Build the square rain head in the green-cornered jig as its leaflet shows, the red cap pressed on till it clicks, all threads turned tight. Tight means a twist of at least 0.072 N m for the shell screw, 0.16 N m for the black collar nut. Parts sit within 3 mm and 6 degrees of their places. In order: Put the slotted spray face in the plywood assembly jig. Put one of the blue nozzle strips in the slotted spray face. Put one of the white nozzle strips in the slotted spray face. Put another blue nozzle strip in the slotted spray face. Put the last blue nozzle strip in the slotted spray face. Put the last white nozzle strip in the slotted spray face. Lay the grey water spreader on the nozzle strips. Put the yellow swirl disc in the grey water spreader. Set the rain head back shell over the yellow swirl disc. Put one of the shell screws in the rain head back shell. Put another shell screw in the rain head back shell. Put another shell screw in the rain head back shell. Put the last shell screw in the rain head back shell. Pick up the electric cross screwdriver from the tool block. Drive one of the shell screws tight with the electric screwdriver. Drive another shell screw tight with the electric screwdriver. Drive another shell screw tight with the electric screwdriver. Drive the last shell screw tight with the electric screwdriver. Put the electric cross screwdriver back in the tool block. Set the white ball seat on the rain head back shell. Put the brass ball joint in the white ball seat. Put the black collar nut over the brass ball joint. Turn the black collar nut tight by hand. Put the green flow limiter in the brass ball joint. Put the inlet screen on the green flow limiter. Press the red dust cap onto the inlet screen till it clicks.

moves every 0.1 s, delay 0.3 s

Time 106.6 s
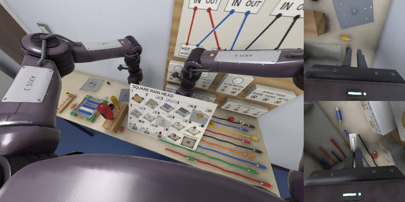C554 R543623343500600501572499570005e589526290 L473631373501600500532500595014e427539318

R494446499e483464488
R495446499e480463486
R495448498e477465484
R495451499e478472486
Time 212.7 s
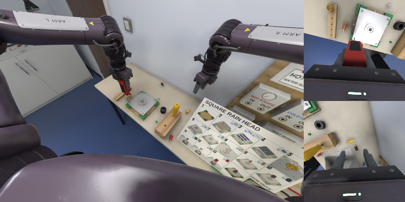C554 R565608349501600500584499555050e597521283 L461606356499600499587500450042e412516304

L526492529
L523494526
L519496522
L515500516
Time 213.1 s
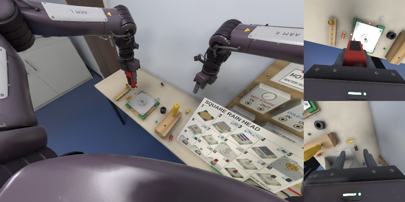C554 R565609349501600500584500555050e597521283 L471602369499600499587500450042e427515310

L510505511
L504510505
L500511500
L499507498
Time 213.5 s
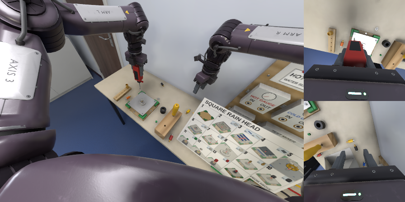C554 R565608348500600500584500555050e597521283 L478602377499600499587500450042e439518314

hold
hold
hold
hold
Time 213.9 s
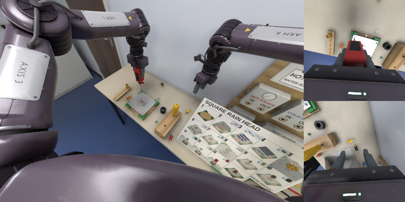C554 R565608348501600500584500555050e597521283 L479606378499600500587500450042e440520314

L500500497500500499500
L500502497
L500503498
L500503498
L500503498
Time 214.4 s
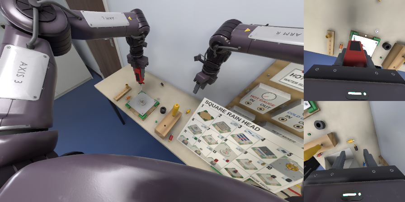C554 R565609349500600500584500555050e597521283 L479607377500600500587500450042e439521314

L499503498
L499503498
L500505498
L500507498
